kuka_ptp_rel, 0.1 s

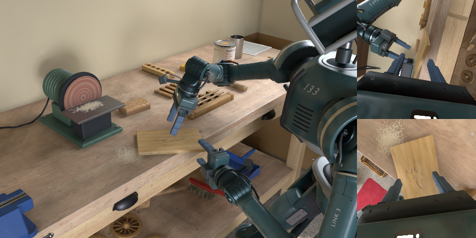R joints 61 42 -53 118 -121 103 56, 465 -170 70, 35 3 -94, 9 -100 0, 80. L joints 21 35 -60 118 -119 7 -116, 375 -64 32, 39 -92 1, 0 -1 -100, 60. Torso joints 360. Camera 511 986 711, -5 -88 -47, -100 4 3

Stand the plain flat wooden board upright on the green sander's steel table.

R: PTP_REL {A1 -0.02, A2 0.39, A3 0.58, A4 -0.12, A5 0.60, A6 -0.53, A7 -0.82}
L: PTP_REL {A1 0.83, A2 -0.29, A3 -0.96, A4 -0.82, A5 0.40, A6 -0.38, A7 -0.12}
